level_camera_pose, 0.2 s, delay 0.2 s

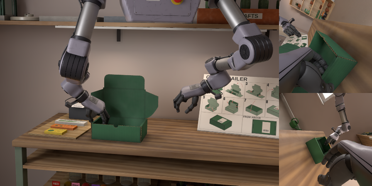R 202 361 1603, -29 89 36, -95 -25 -16, 26, tips 15 26 124, 22 67 125, 5 67 125, -11 40 66, -27 38 60. L -183 439 1637, 9 90 42, -97 -1 24, 34, tips 15 -22 124, 23 -71 126, 5 -71 125, -11 -40 67, -27 -38 60. Base. Camera 495, 0 18 98, 100 -2 0
R550590651471589536405475484026t500500500i500500500m500500500r500500500l500500500 L454610659509590542403499524034t500500500i500500500m500500500r500500500l500500500 B500500500

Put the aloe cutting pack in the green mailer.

R550590651471589536404475484026r500500501 L449598658505593537400505500063t500514500i501486500m500486500r500499500
